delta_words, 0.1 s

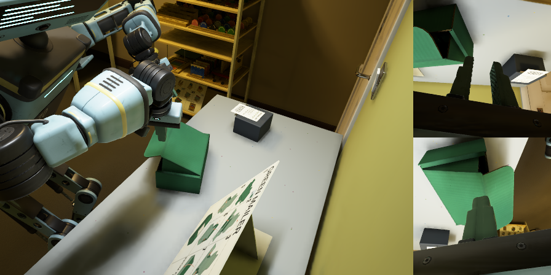R -87 509 646, 3 96 29, -100 0 9, 0. L -88 538 911, 52 83 -19, 50 -12 86, 24. Base. Camera 705, 4 62 79, 100 -7 0

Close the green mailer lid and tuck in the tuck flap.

R left 4 near 7 tipaway 1 L right 0 B500500500
